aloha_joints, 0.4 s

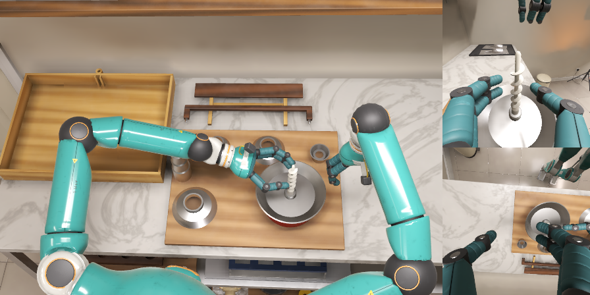R joints 152 87 -103 89 118 -107 -78, 468 -348 1156, 1 -1 -100, -35 94 -1, 66, tips 0 -42 145, 12 41 146, -12 41 146. L joints 125 46 -99 101 43 11 148, 484 -187 1053, 5 -96 -26, -100 -5 -1, 45, tips 0 32 145, 12 -31 146, -12 -30 146. Torso joints 414. Base. Camera -143 -283 2282, 46 20 -86, 28 -96 -7
[2.183, 0.796, -1.736, 1.760, 0.749, 0.195, 2.581, 0.36, 0.000, 0.032, 0.145, 0.012, -0.031, 0.146, -0.012, -0.030, 0.146, 2.653, 1.512, -1.803, 1.545, 2.060, -1.862, -1.369, 0.52, 0.000, -0.042, 0.145, 0.012, 0.041, 0.146, -0.012, 0.041, 0.146, 0.414, 0.000, 0.000, 0.000]

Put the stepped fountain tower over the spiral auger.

[2.249, 0.985, -1.831, 1.880, 0.717, 0.291, 2.613, 0.37, 0.000, 0.032, 0.145, 0.012, -0.031, 0.146, -0.012, -0.031, 0.146, 2.665, 1.417, -1.723, 1.763, 2.153, -1.767, -1.702, 0.52, 0.000, -0.042, 0.145, 0.012, 0.041, 0.146, -0.012, 0.041, 0.146, 0.414, 0.000, 0.000, 0.000]
